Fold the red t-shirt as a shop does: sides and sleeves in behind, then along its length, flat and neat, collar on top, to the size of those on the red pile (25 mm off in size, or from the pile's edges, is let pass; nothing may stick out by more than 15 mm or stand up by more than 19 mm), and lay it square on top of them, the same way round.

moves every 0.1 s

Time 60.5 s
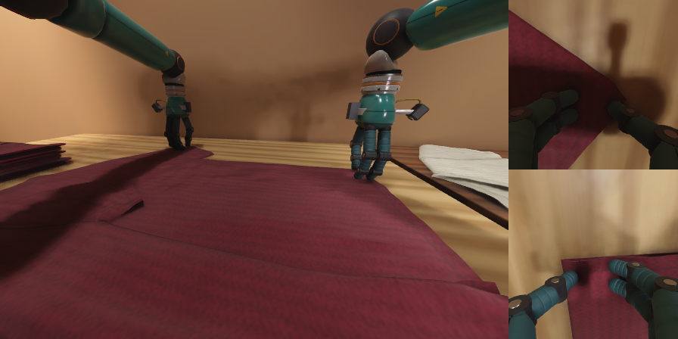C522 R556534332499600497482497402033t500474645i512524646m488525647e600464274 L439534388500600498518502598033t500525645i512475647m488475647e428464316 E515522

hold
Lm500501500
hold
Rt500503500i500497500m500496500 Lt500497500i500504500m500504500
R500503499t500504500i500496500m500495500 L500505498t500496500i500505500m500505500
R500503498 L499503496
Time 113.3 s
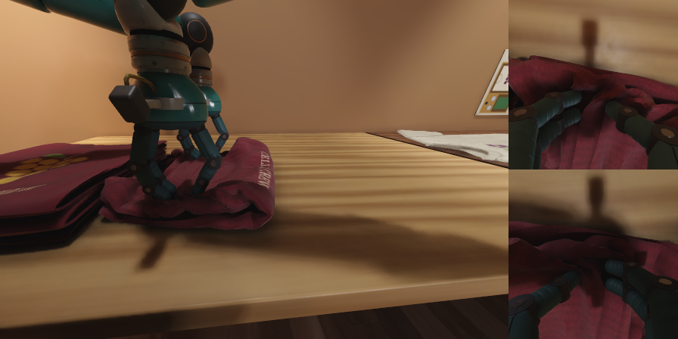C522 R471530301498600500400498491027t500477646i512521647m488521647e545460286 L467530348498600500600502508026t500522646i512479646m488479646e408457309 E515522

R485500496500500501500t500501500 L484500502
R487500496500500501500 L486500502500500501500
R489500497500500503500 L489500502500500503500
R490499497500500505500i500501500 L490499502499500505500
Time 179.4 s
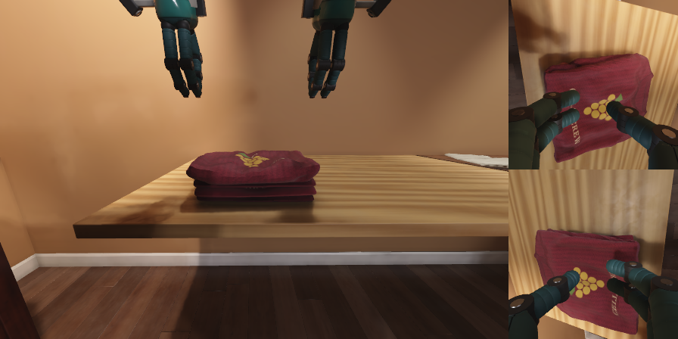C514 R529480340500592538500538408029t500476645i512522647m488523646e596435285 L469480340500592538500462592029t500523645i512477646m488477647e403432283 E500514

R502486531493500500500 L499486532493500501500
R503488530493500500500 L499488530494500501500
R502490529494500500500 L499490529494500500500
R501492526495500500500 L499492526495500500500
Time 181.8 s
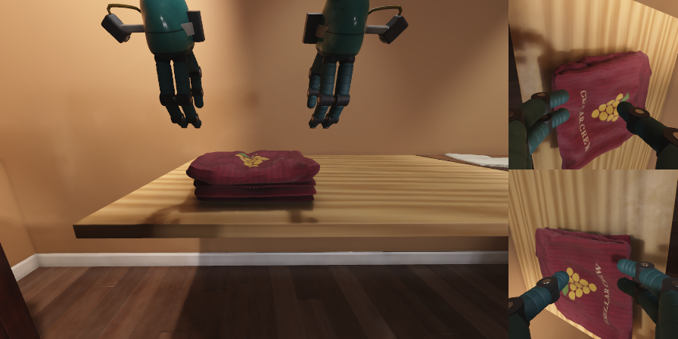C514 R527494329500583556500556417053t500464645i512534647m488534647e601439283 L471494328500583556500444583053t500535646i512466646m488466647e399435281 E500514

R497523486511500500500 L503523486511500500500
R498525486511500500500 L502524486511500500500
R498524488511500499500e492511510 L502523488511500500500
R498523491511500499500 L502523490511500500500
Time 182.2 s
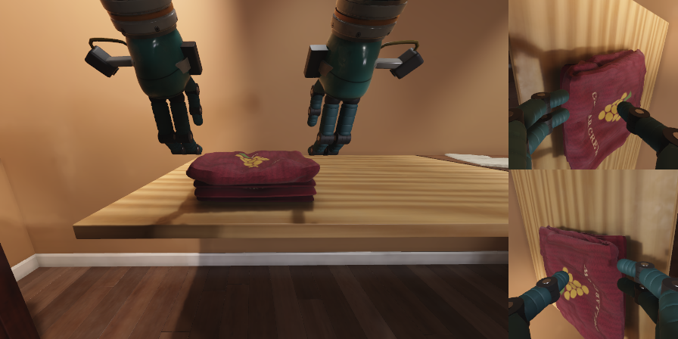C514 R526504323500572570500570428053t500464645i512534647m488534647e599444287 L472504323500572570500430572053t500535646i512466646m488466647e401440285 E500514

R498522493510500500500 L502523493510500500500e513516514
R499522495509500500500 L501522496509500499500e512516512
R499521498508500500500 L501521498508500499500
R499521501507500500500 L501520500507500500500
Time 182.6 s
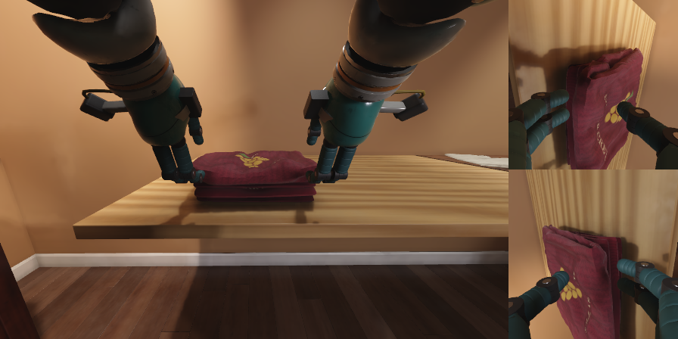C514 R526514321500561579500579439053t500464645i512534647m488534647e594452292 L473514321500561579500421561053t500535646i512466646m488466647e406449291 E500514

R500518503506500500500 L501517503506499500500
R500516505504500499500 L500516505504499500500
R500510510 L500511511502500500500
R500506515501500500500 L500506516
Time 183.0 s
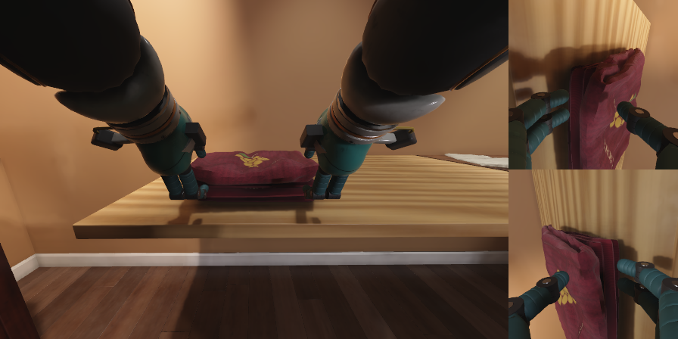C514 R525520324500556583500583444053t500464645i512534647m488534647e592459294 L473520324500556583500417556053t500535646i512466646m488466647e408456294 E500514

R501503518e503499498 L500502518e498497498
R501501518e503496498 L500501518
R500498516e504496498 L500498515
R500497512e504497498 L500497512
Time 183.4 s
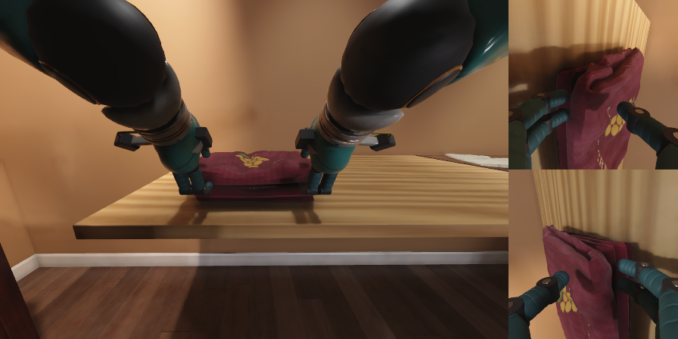C514 R525521331500556583500583444053t500464645i512534647m488534647e594459293 L473521331500556583500417556053t500535646i512466646m488466647e407455293 E500514

R500495509e501495499 L500495509
R500496506 L500496506
R500497503 L500497503
hold
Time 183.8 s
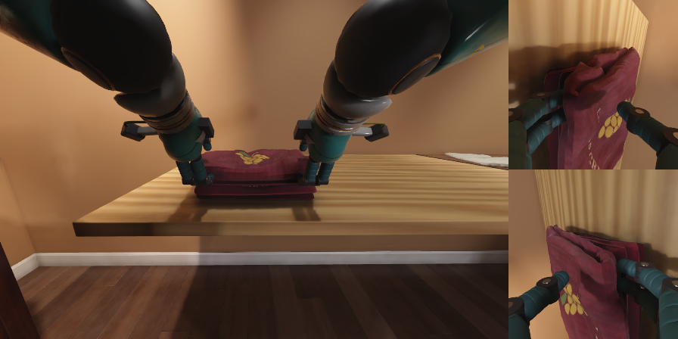C514 R525518334500556583500583444053t500464645i512534647m488535647e594456293 L473518334500556583500417556053t500535646i512466646m488466647e406453292 E500514

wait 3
R500500500
hold
Rt500503500i500496500m500497500 Lt500497500i500503500m500503500
Rt500505500i500495500m500495500 Lt500495500i500505500m500505500
Ri500494500 Lt500495500m500505500
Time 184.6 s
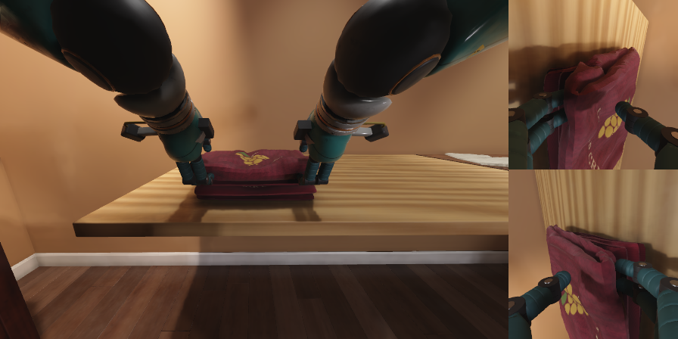C514 R525518334500556583500583444047t500467646i512531647m488532647e594456293 L473518334500556583500417556047t500532646i512468646m488468647e406453292 E500514

Rt500505500i500494500m500495500 Lt500495500i500505500m500505500
Rt500505500i500494500m500495500 Lt500495500i500505500m500505500
Rt500505500i500494500m500495500 Lt500495500i500505500m500505500
Rt500505500i500494500m500495500 Lt500495500i500505500m500505500
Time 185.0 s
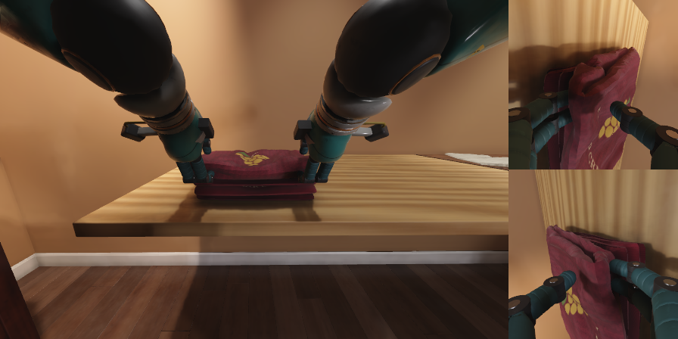C514 R525518334500556583500583444036t500473646i512525647m488526647e594456293 L473518334500556583500417556036t500527646i512474646m488474647e406453292 E500514

Rt500505500i500494500m500495500 Lt500495500i500504500m500505500
Rt500505500i500494500m500495500 Lt500495500i500505500m500505500
Rt500505500i500494500m500495500 Lt500495500i500504500m500505500
Rt500505500i500494500m500495500 Lt500495500i500504500m500505500
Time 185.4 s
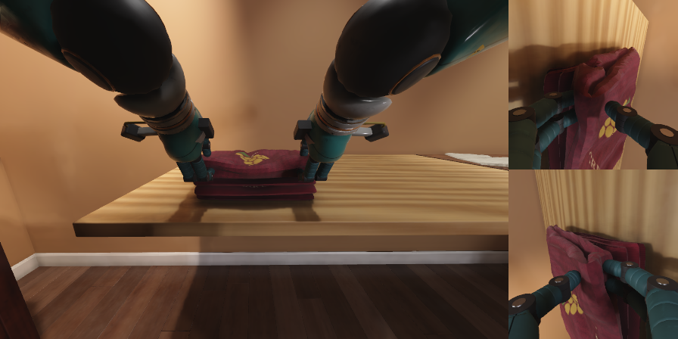C514 R525518334500556583500583444024t500479645i512518647m488521647e594456293 L473518334500556583500417556025t500521646i512479646m488479647e406453292 E500514

Rt500505500i500494500m500495500 Lt500495500i500504500m500505500
Rt500505500i500494499m500495500 Lt500495500i500504500m500505500
Rt500505500i500494499m500495500 Lt500495500i500504500m500505500
Rt500505500i500494500m500495500 Lt500495500i500504500m500505500
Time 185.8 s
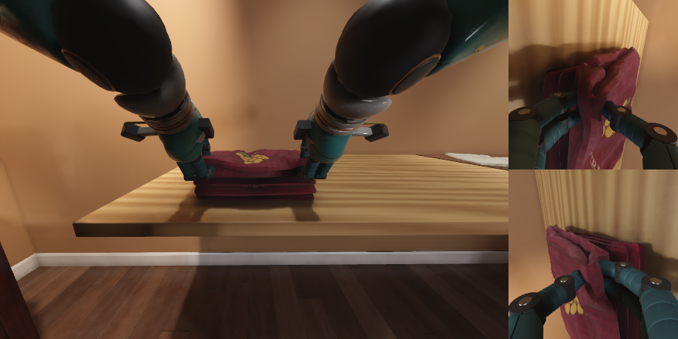C514 R525518334500556583500583444013t500484646i512512647m488516647e594456293 L473518334500556583500417556014t500515646i512483646m488485647e406453292 E500514

Rt500505500i500495500m500495500 Lt500495500i500504500m500506500
Rt500505500i500495500m500495500 Lt500495500i500505500m500506500
Rt500506500i500494500m500495500 Lt500495500i500505500m500506500
Rt500507499i500493499m500494499 Lt500494500i500505500m500506500
Rt500503499i500492499m500494500 Lt500493499i500506500m500507499
Ri500496498m500493499 Lt500498499m500509499
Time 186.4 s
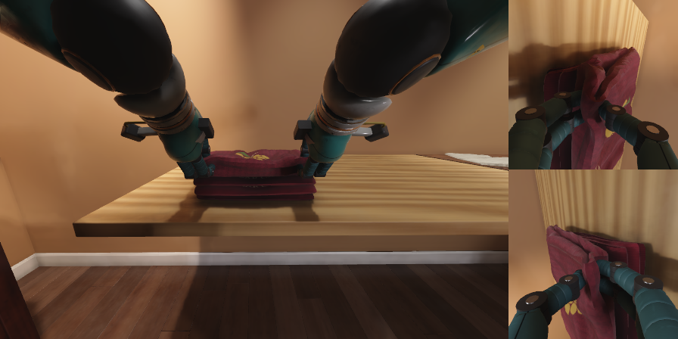C514 R525518334500556583500583444006t500487647i512509649m488511647e594456293 L473518334500556583500417556006t500511647i512487648m488489649e406453292 E500514

Ri500496498m500493499 Li500507499m500505498
Rm500492499 Li500509499
Rm500492499
Rm500492499 Li500508498
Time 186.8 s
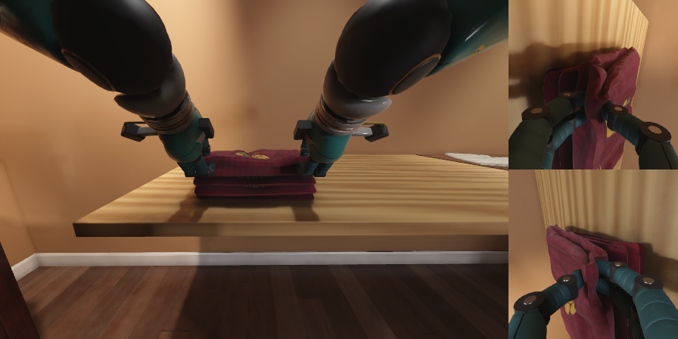C514 R525518334500556583500583444006t500485647i512508648m488507649e594456293 L473518334500556583500417556006t500514647i512491648m488490648e406453292 E500514

Rt500514494i500489495m500490495 Li500509498
Rt500524488i500482491m500483490 Lt500487494i500511495m500510496
Rt500532482i500475487m500477486 Lt500477488i500518491m500518491
Lt500468482i500524486m500525487
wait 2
L500500501
R500500501
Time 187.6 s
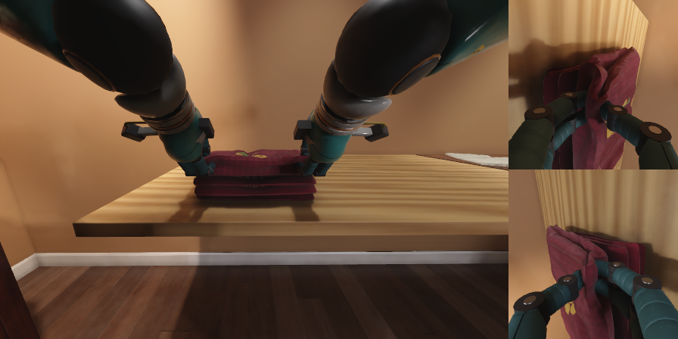C514 R525518334500556583500583444003t500486646i512506647m488506647e594456293 L473518334500556583500417556003t500513646i512492648m488492647e406453292 E500514

hold
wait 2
L500499501
R500500501
hold
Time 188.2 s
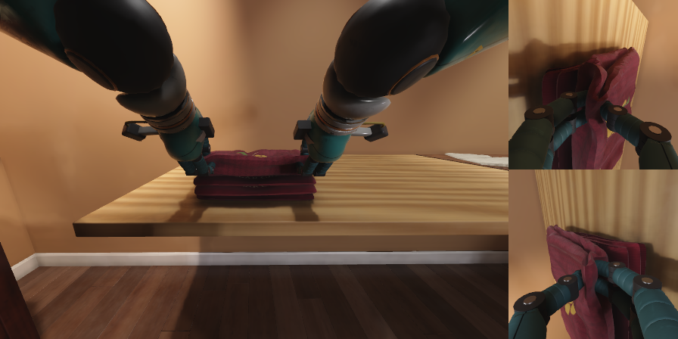C514 R525518334500556583500583444003t500486646i512506647m488506647e594456293 L473518335500556583500417556003t500513646i512492648m488492647e406453292 E500514

hold
R500499500
hold
L500500501
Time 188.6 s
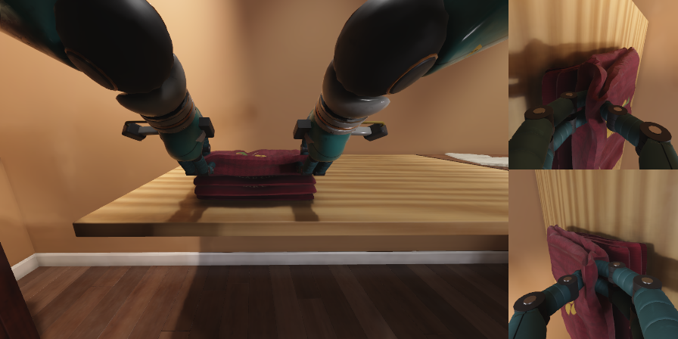C514 R525518335500556583500583444003t500486646i512506647m488506647e594456293 L473518335500556583500417556003t500513646i512492648m488492647e406453292 E500514

R500500501
hold
hold
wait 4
R500494501499500500500 L500494501499500500500
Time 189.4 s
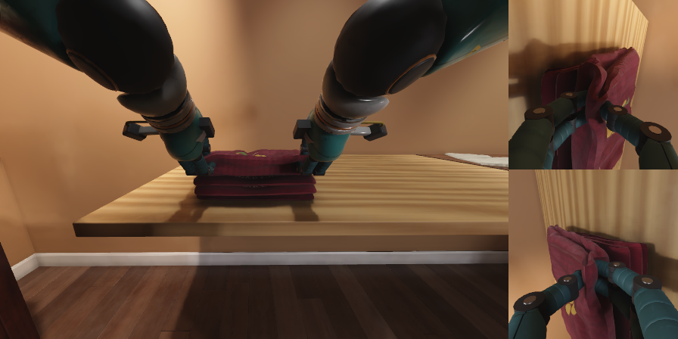C514 R525518335500556583500583444003t500486646i512506647m488506647e594456293 L473518335500556583500417556003t500513646i512492648m488492647e406453292 E500514

R500487502497500500500 L500487503498500500500e499486496
R500483504496500500500 L500483504497500500500
R500482504496500500500 L500482504496500500500t500470483
R500481505496500500500 L500481504496500501500
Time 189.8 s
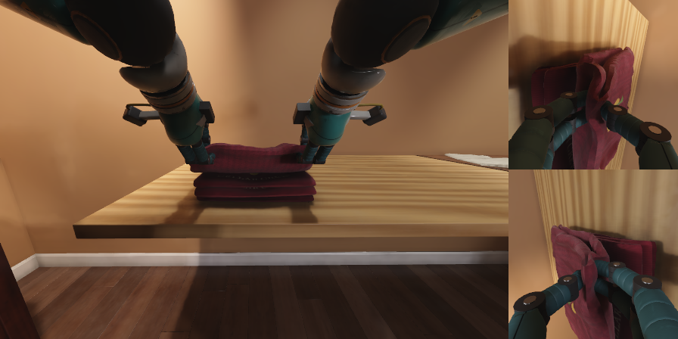C514 R525512336500560580500580440003t500486646i512507647m488506647e596451291 L473512336500560580499420560003t500512646i512492648m488492647e405448290 E500514

R500478506496500500500 L500478505496500501500
R500477506496500500500 L500477507496500500500
R500476507496500501500e503483493 L500477508496500500500e495482491
R500476508496500501500e503482492 L500476509496500500500
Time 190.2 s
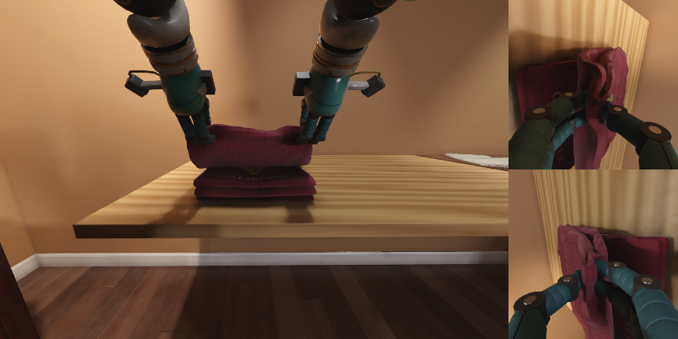C514 R525502339500565576500576435003t500486646i512507647m488506647e598444288 L473502339500565576500424565003t500512646i512492648m488492647e403441287 E500514

R500476508497500500500 L500476508497500500500
R500485505498500500500 L500485505498500500500
hold
hold
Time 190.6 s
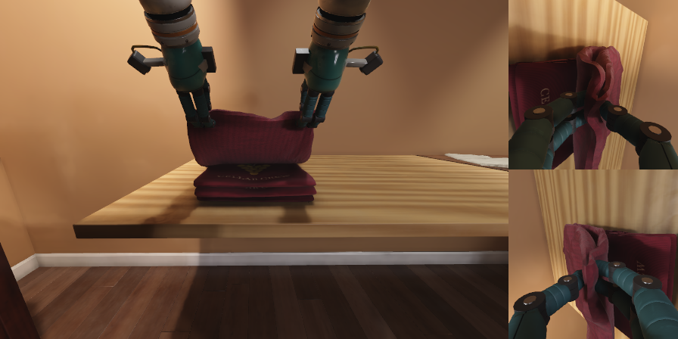C514 R525496341500567574500574433003t500486646i512507647m488506647e598440286 L473496341500567574500426567003t500512646i512492648m488492647e403437285 E500514

hold
R500500500
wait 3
R500498501 L500498501
R500489505498500500500 L500488505498500500500
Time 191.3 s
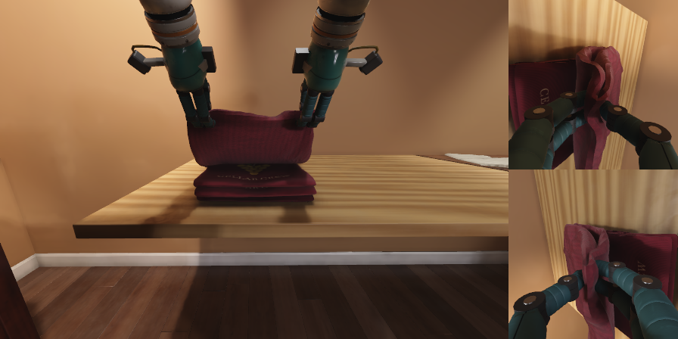C514 R525495341500568574500574432003t500486646i512507647m488506647e598440286 L473495341500567574500426567003t500512646i512492648m488492647e403437285 E500514

R501478510497500500500 L500478510497500500500
R501472514497500500500 L500473513497500500500
R500472516497500500500 L500472515497501500500
R500471517497500500500e494487497 L500472517496500500500e505488497
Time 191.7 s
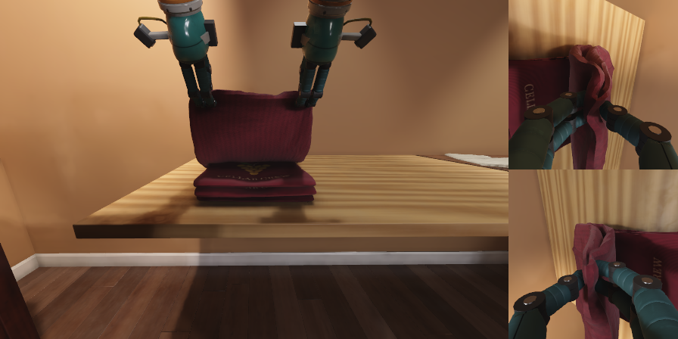C514 R525484348500571570500570429003t500487646i512507647m488506648e597437284 L473484347500571570500430571003t500512646i512492648m488492647e403434283 E500514

R500471518497500500500 L500471519497500500500e508488498
R500471518497500500500 L500471519498500501500e508490499
R500472519497500500500 L500472519498500500500
R500471519 L501471519498500500500
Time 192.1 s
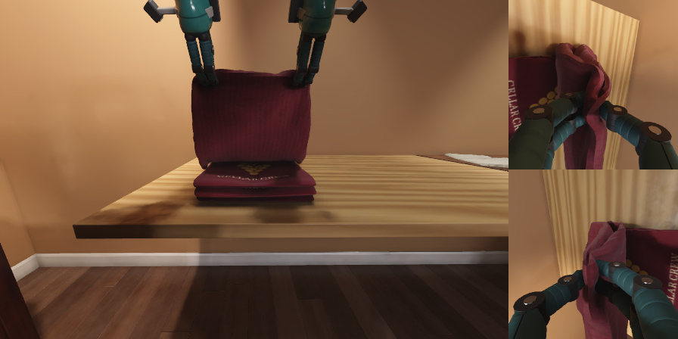C514 R525471356500574567500567426003t500487646i512507647m488506648e594432284 L473471356500574567500433574003t500512646i512492648m488492647e406429283 E500514

R500472519499500500500 L500472519498500500500
R501472520499500500500 L500473520
R501473521499500500500 L500473521499500500500
R500474520499500500500 L501473520499500500500
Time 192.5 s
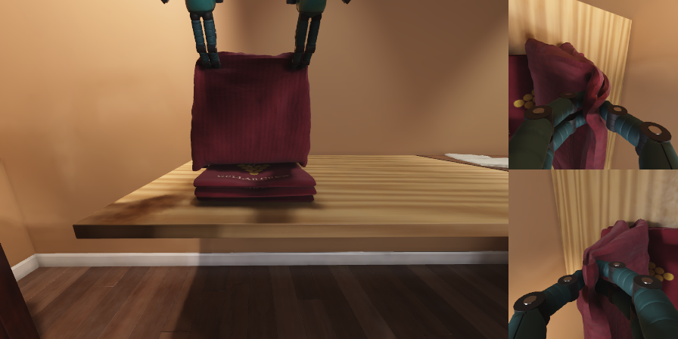C514 R526459365500576565500565424003t500487646i512507647m488506648e588430286 L473459365500576565500435576003t500512646i512492648m488492647e412427284 E500514

R500475520499500500500 L500474520499500500500
R500474518 L500475519
R500475516500500500500 L500475517
R501475514 L500475514500500501500
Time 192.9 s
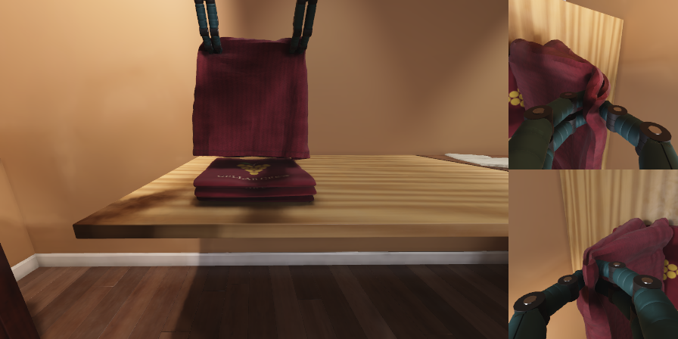C514 R525448372500577564500564423003t500487646i512507647m488506648e580427287 L473448373500576565500435576003t500512646i512492648m488492647e420425286 E500514

R501475513 L500476512
R500476511 L500477510
R500477509501500500500 L500477510501500500500
R500478508 L501477509502500500500
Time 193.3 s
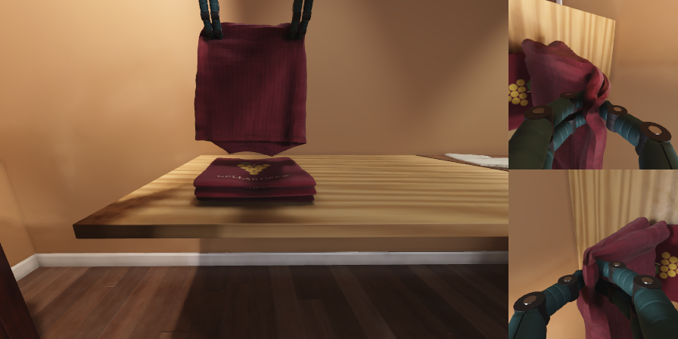C514 R526438377500576565500565424003t500487646i512507647m488506648e572424288 L473438377500576565500435576003t500512646i512492648m488492647e428423287 E500514

R500479507502500500500 L501479507
R500480507 L500481506
R500481506502500500500 L500482506502500500500
R500484504 L500483505
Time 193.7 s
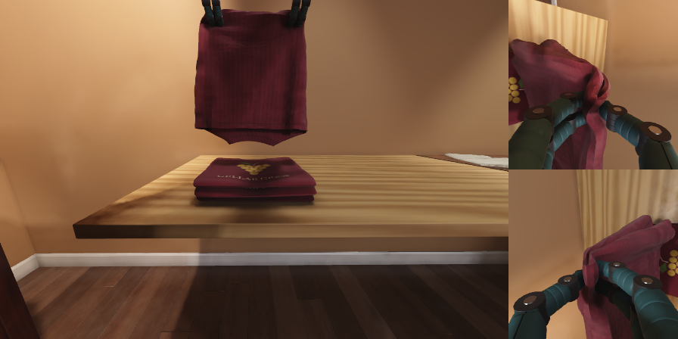C514 R525429380500575566500566425003t500487646i512507647m488506648e564422287 L473429380500575566500434575003t500512646i512492648m488492647e436421286 E500514

R500486503502500500500 L500486504
R500491502 L500492502501499500500
hold
L499499500
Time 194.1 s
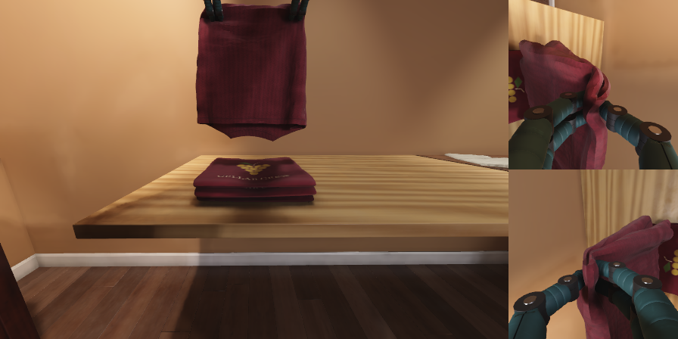C514 R525426381500574567500567426003t500487646i512507647m488506648e561421287 L473426381500574567500433574003t500512646i512492648m488492647e439420286 E500514

hold
hold
hold
hold
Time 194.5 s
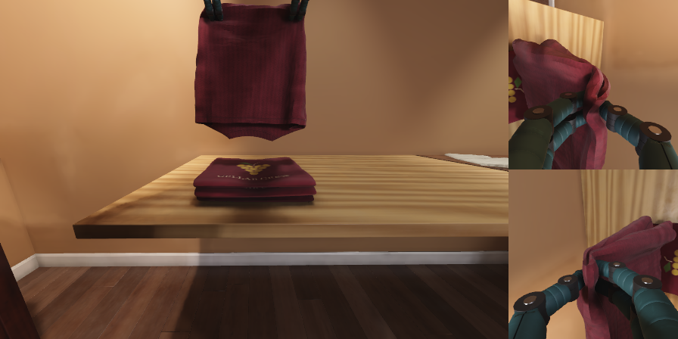C514 R525426381500574567500567426003t500487646i512507647m488506648e561421287 L473426381500574567500433574003t500512646i512492648m488492647e439420286 E500514

hold
R500499500499500500500
hold
hold
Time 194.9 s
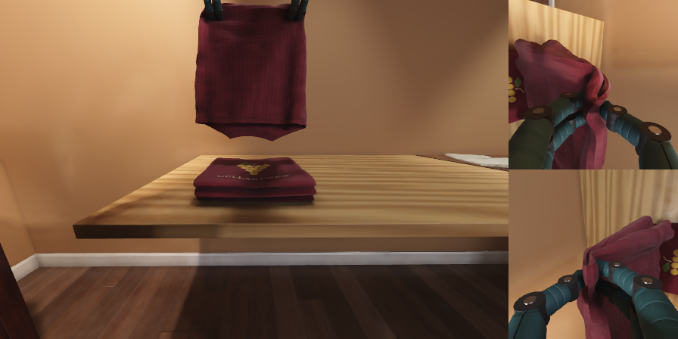C514 R525426381500574567500567426003t500487646i512507647m488506648e560421287 L473426381500574567500433574003t500512646i512492648m488492647e439420286 E500514

hold
hold
hold
R500500500
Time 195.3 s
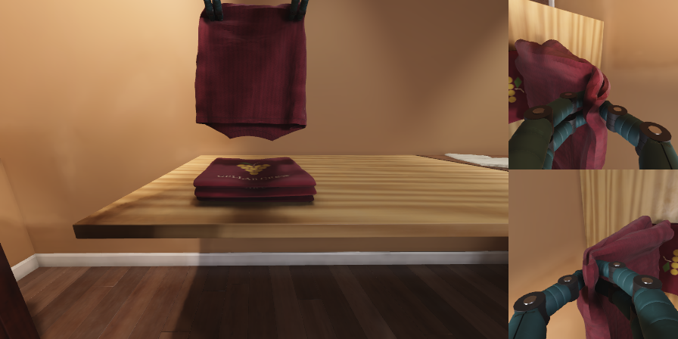C514 R525426381500574567500567426003t500487646i512507647m488506648e560421287 L473426381500574567500433574003t500512646i512492648m488492647e439420286 E500514

hold
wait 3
B502498499
B506495496
B510490491
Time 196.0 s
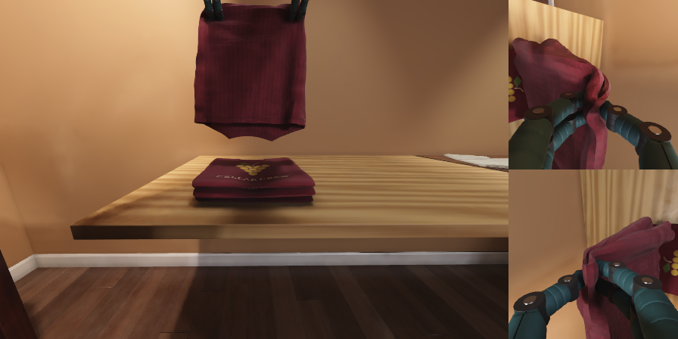C514 R525426381500574567500567426003t500487646i512507647m488506648e560421287 L473426381500574567499433574003t500512646i512492648m488492647e440420286 E500514

B515485487
B520481484
B524477482
B527474479
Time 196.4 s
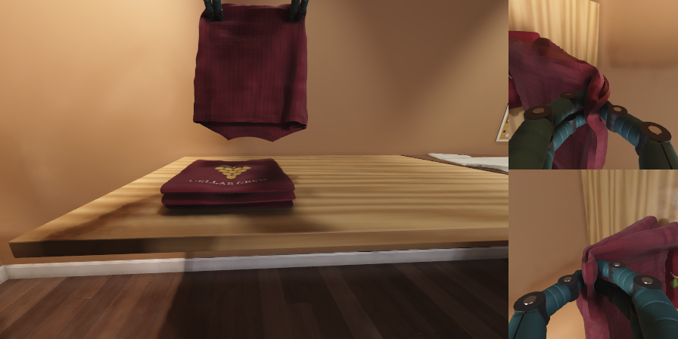C514 R525426381500574567500567426003t500487646i512507647m488506648e560421287 L473426381500574567500433574003t500512646i512492648m488492647e440420286 E500514

B529470476
B532467473
B535465471
B536464470
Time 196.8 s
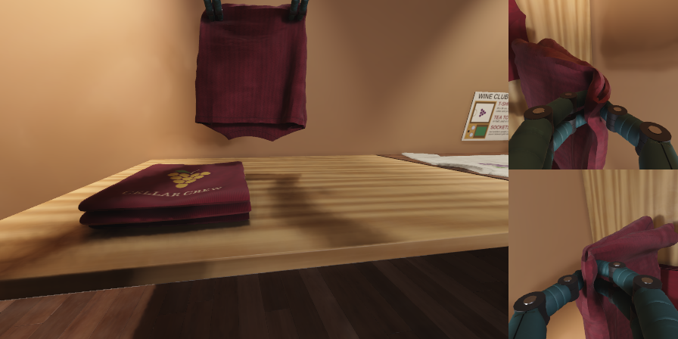C514 R525426381500574567500567426003t500487646i512507647m488506648e560421287 L473426381500574567500433574003t500512646i512492648m488492647e439420286 E500514

B537463469
B538462469
L501499499500501500500 B538461469
B538462469
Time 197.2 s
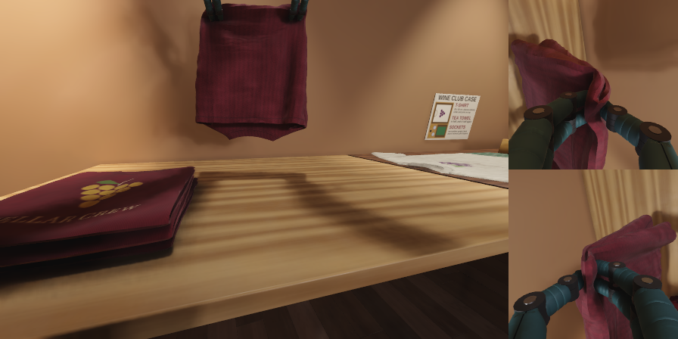C514 R525426381500574567500567426003t500487646i512507647m488506648e560421287 L473426381500574567500433574003t500512646i512492648m488492647e440420286 E500514

B536463470
B535465471
B533467473
B530470475
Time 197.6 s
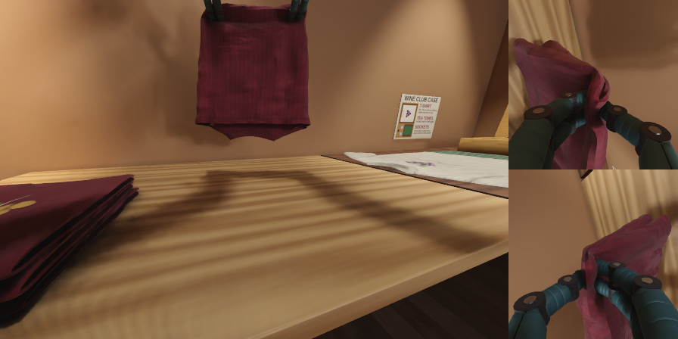C514 R525426381500574567500567426003t500487646i512507647m488506648e560421287 L473426381500574567500433574003t500512646i512492648m488492647e439420286 E500514

B527473478
B523477481
B520481484
B516485487
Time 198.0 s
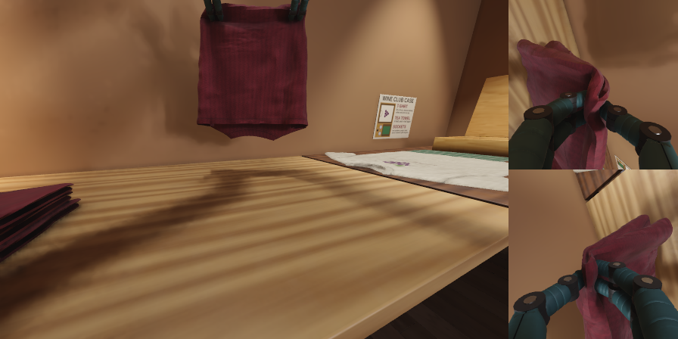C514 R525426381500575567500567425003t500487646i512507647m488506648e560421287 L473426381500574567500433574003t500512646i512492648m488492647e439420286 E500514

B511489491
B506494495
hold
hold
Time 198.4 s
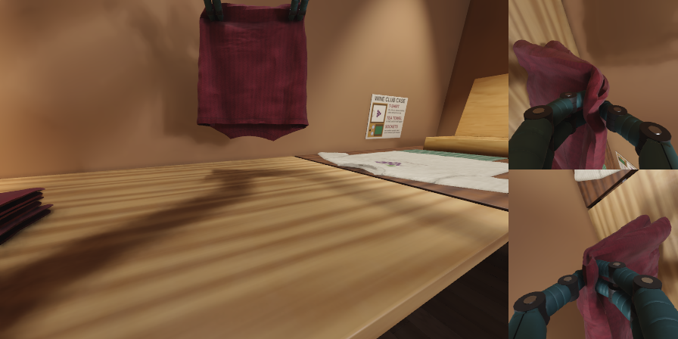C514 R526426381500575567500567425003t500487646i512507647m488506648e560421287 L473426381500574567500433574003t500512646i512492648m488492647e439420286 E500514

hold
hold
hold
hold
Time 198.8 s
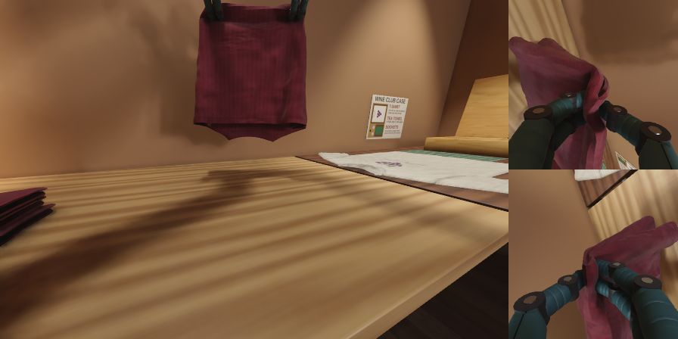C514 R525426381500574567500567426003t500487646i512507647m488506648e560421287 L473426381500574567500433574003t500512646i512492648m488492647e439420286 E500514

hold
hold
hold
R500500500
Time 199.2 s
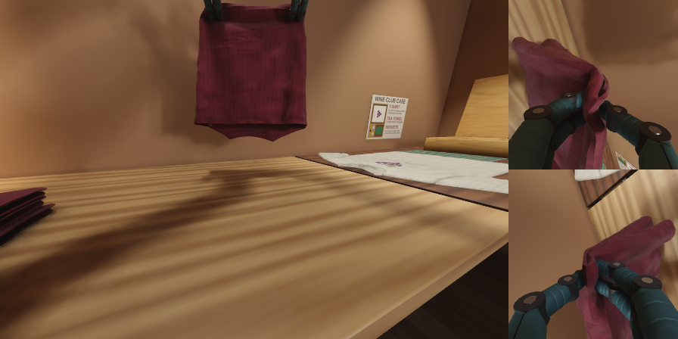C514 R525426381500574567500567426003t500487646i512507647m488506648e560421287 L473426381500574567500433574003t500512646i512492648m488492647e439420286 E500514

hold
hold
hold
hold
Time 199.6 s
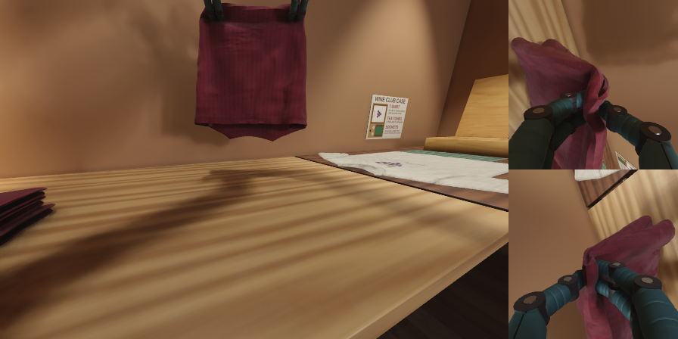C514 R525426381500574567500567426003t500487646i512507647m488506648e560421287 L473426381500574567500433574003t500512646i512492648m488492647e439420286 E500514

hold
hold
hold
hold
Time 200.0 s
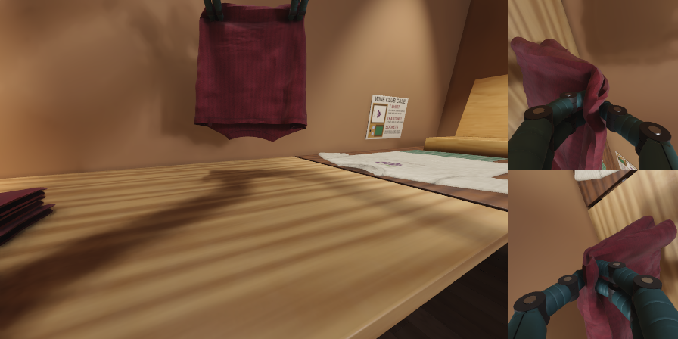C514 R525426381500574567500567426003t500487646i512507647m488506648e560421287 L473426381500574567500433574003t500512646i512492648m488492647e439420286 E500514

hold
hold
hold
hold
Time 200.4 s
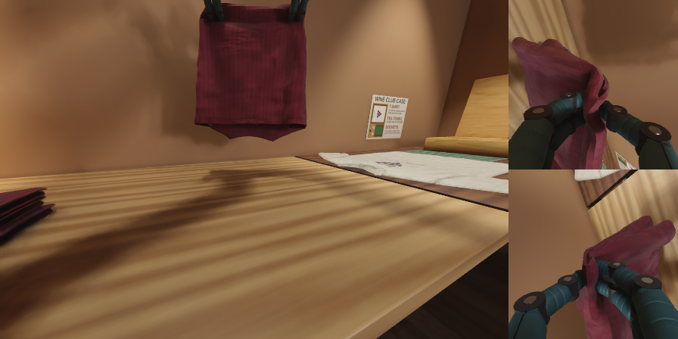C514 R525426381500574567500567426003t500487646i512507647m488506648e560421287 L473426381500574567500433574003t500512646i512492648m488492647e439420286 E500514

hold
R493500493 L492500494499500500500
R485500485499501500500 L484500487498501500500
R478500478498502500500 L477499481498502500500
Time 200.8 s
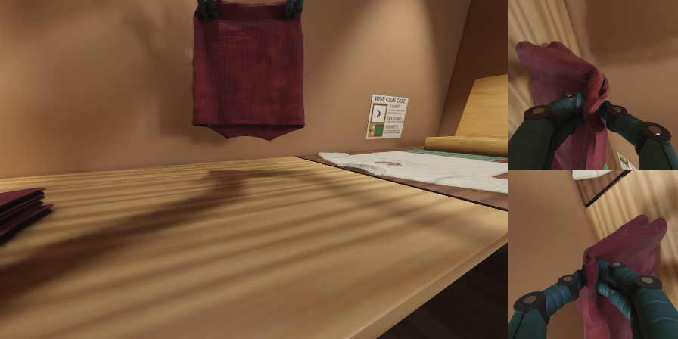C514 R521426377500575566499566425003t500487646i512507647m488506648e561420286 L469426377501575566501434575003t500512646i512492648m488492647e434419285 E500514

R473500474497503500500 L474499478498503500500
R470501470496504500500 L471501476497503500500
R467502467496504500500 L469502475496504501500
R467502466496504501500 L468503475495505501500
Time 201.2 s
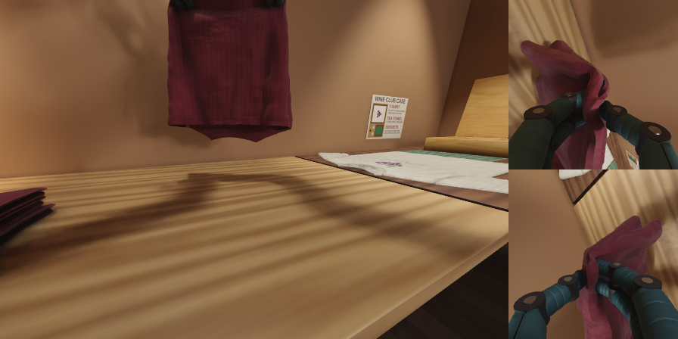C514 R508427363504578562495562422003t500487646i512507647m488506648e557417284 L456427366504578562505438578003t500512646i512492648m488492647e416419280 E500514

R467503465495505501500 L468503474495505500500
R468504465494506501500 L469503475495506500500
R468504464494506501500 L470504476494507501500
R469504464494507501500 L472504478494507501500
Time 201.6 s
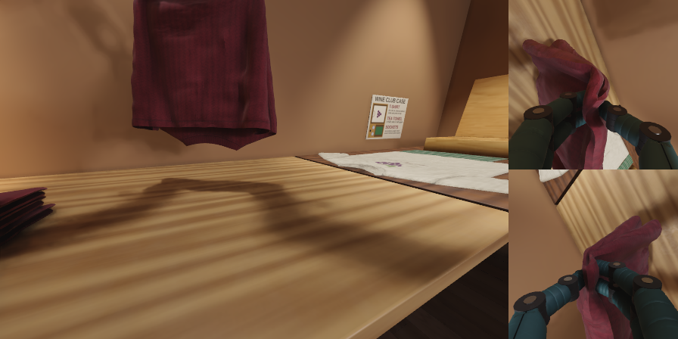C514 R495429347508583555487556418003t500487646i512507647m488506648e549414282 L443429355509583555513444582003t500512646i512492648m488492647e402421274 E500514

R470504464494508501500 L473505478494508501500
R471506464494509501500 L474506478493508502500
R471506464493509501500 L475506479493509502500
R471507463493509502500 L477506480493510502500
